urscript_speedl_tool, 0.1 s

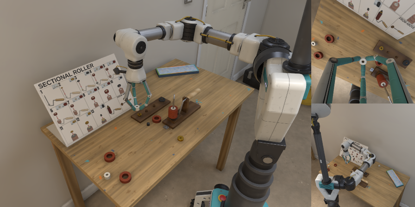R -78 628 823, -1 100 0, 68 1 74, 18, tips 0 -15 198, 13 8 199, -13 8 198. Base. Camera 1555, 0 59 80, 100 -1 0

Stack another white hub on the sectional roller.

speedl(in_tool([-0.087, 0.188, -0.111, 0.00, 0.00, 0.00]), a=5)
rq_move(233)
set_thumb([0.000, 0.000, 0.000])
set_index([0.000, 0.000, 0.000])
set_middle([0.000, 0.000, 0.000])
set_base([0.000, 0.000, 0.00])
